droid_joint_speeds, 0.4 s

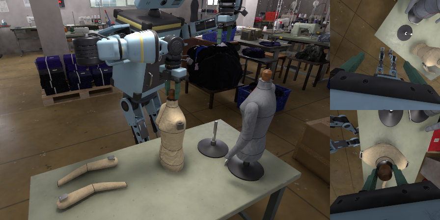R joints 120 64 -100 123 -82 90 156, 380 -291 371, 0 1 -100, 99 -14 0, 43. L joints 118 30 -68 100 -72 115 -104, 411 135 543, 1 0 -100, 0 -100 0, 110. Torso joints 490. Base. Camera 851 -973 733, -53 71 -47, 80 60 0

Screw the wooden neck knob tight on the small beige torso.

[0.00, 0.00, 0.02, 0.00, 0.00, 0.01, -0.66, 0.61, 0.00, 0.00, 0.00, 0.00, 0.00, 0.00, 0.00, 0.00, 0.000, 0.000, 0.000, 0.000]
